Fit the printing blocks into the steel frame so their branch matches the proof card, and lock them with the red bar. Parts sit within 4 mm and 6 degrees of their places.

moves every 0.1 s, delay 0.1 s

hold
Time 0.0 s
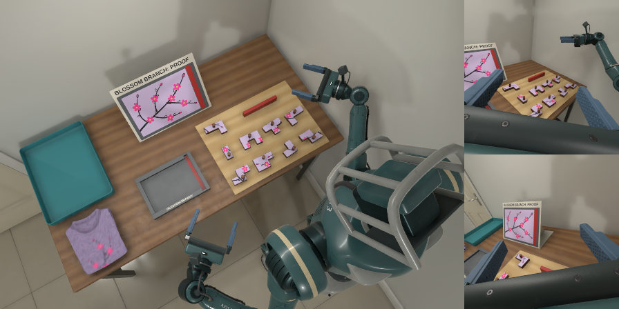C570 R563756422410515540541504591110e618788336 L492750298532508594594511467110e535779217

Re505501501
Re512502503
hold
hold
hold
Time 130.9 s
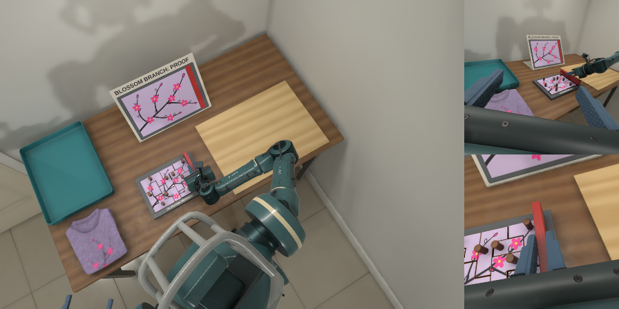C570 R463824361462562568587500549014e549772355 L398765242511508599599511488110e457793172

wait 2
R500499500
R500500500
R500504500
R500510499
R500510500
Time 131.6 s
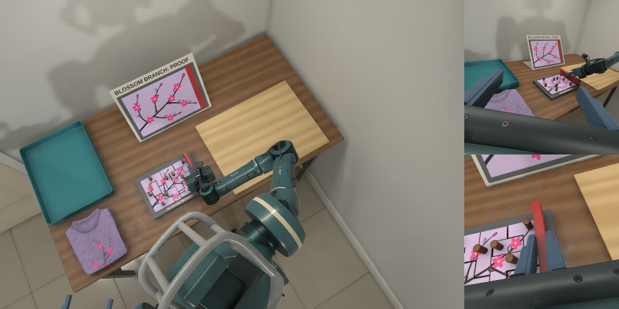C570 R463826361462562568587500549014e549773354 L398765242511508599599511488110e457793172

R500507500
R500505500
R500504500
hold
hold
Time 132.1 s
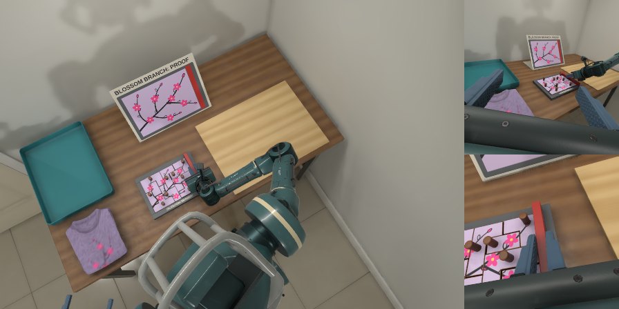C570 R463829361462562568587500549014e549774354 L398765242511508599599511488110e457793172

R500500499
hold
R500500500500500501510
R500500500500500501507
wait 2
R500499500
R500491500
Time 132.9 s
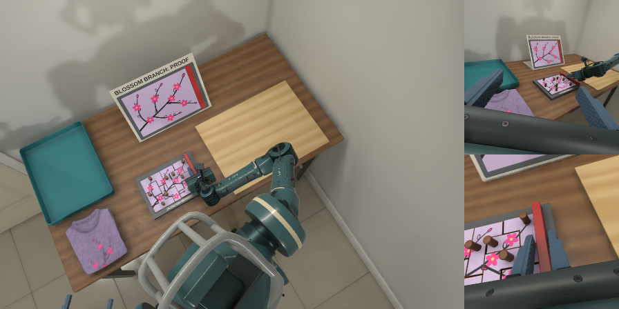C570 R463829361461562568587501549021e549774353 L398765242511508599599511488110e457793172

R500481500500500500505
R503470498
R507463494500500500517
R514461487
R521462482500500500520
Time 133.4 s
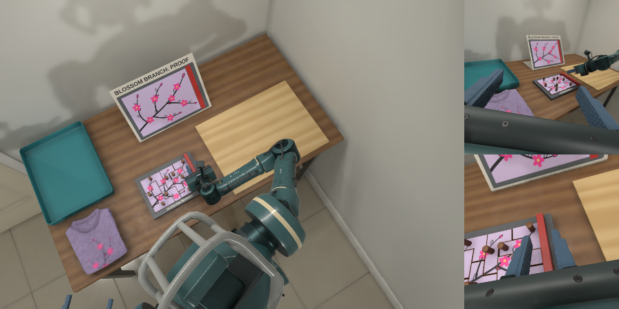C570 R465815359461562568587501549039e553769356 L398765242511508599599511488110e457793172

R522465481e509488504
R520470482500501500510
R515479486
R509487492
R504494497
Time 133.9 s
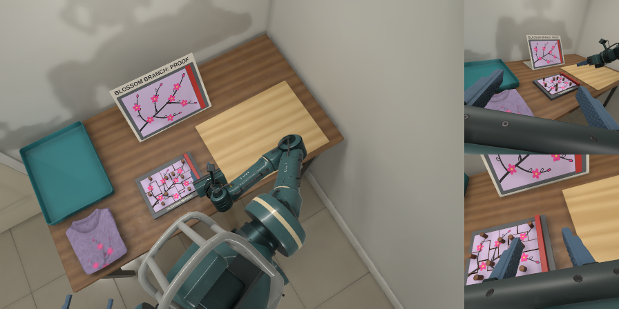C570 R475799350461562568587501549060e556765357 L398765242511508599599511488110e457793172

hold
hold
hold
hold
hold
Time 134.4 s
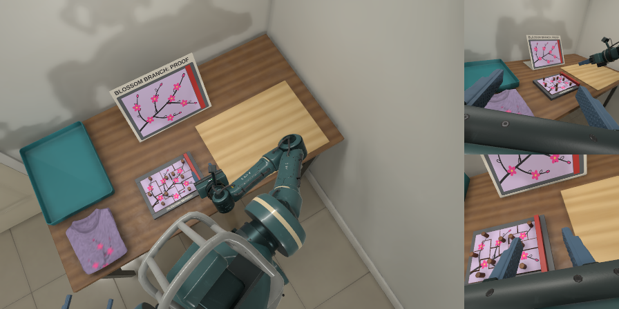C570 R475798349461562568587501549060e556765357 L398765242511508599599511488110e457793172

hold
hold
hold
hold
hold
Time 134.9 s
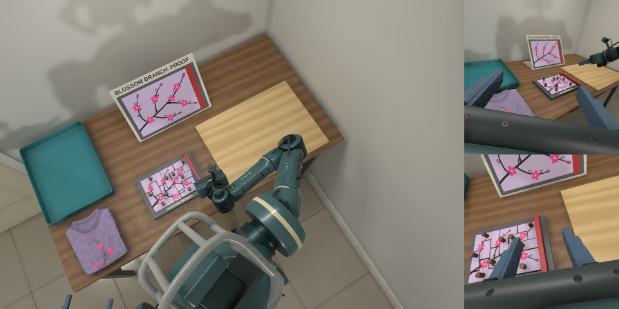C570 R475799349462562568587501549060e556765357 L398765242511508599599511488110e457793172

done
